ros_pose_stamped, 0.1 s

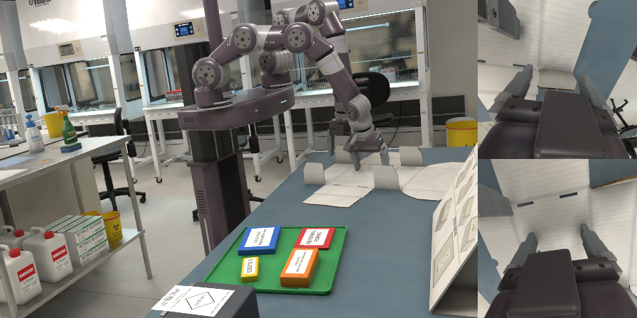R 470 51 19, 0 34 -94, 100 1 0, 87. L 347 116 40, -10 0 -99, -99 -2 10, 94. Base. Camera 1085 -1358 461, -62 75 -23, 78 60 -14
right_pose: {position: {x: 0.4703, y: 0.0514, z: 0.0186}, orientation: {x: -0.692, y: -0.701, z: -0.121, w: 0.122}}
right_gripper: {position: 0.0875}
left_pose: {position: {x: 0.3470, y: 0.1155, z: 0.0398}, orientation: {x: 0.712, y: -0.700, z: -0.038, w: 0.035}}
left_gripper: {position: 0.0938}
base: {forward: 0.0000, left: 0.0000, turn_left: 0.000}

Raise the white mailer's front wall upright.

right_pose: {position: {x: 0.4689, y: 0.0529, z: 0.0090}, orientation: {x: -0.691, y: -0.702, z: -0.119, w: 0.125}}
right_gripper: {position: 0.0878}
left_pose: {position: {x: 0.3524, y: 0.1169, z: 0.0382}, orientation: {x: 0.712, y: -0.700, z: -0.038, w: 0.035}}
base: {forward: 0.0000, left: -0.0001, turn_left: 0.000}
